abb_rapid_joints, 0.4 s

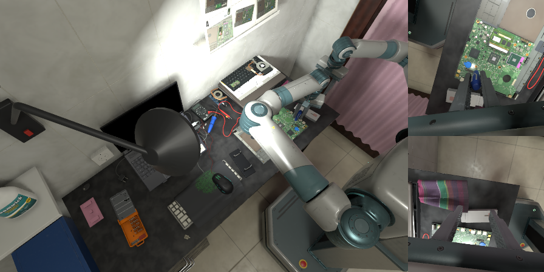R joints 71 63 -64 122 87 -102 -33, 497 -348 148, 0 0 -100, -100 1 0, 61. L joints 93 -4 -96 97 92 -84 -141, 471 -157 119, 0 1 -100, 88 48 0, 20. Torso joints 637. Base. Camera 252 577 1131, 39 -27 -88, -65 -76 -5
T_ROB_R: MoveAbsJ [70.6,62.5,-64.2,121.7,86.8,-101.6,-32.6], vmax, fine, tool0;
T_ROB_R: g_MoveTo 60.5;
T_ROB_L: MoveAbsJ [92.6,-3.9,-96.2,96.5,91.8,-83.7,-141.2], vmax, fine, tool0;
T_ROB_L: g_MoveTo 19.6;
Set_torso [637.0];
Set_base [0.0,0.0,0.0];

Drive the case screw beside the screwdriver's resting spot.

T_ROB_R: MoveAbsJ [70.2,62.5,-64.4,121.7,86.4,-101.2,-32.7], vmax, fine, tool0;
T_ROB_L: MoveAbsJ [92.2,-4.2,-96.6,96.2,91.6,-83.0,-83.9], vmax, fine, tool0;
T_ROB_L: g_MoveTo 0.0;
Set_torso [641.4];
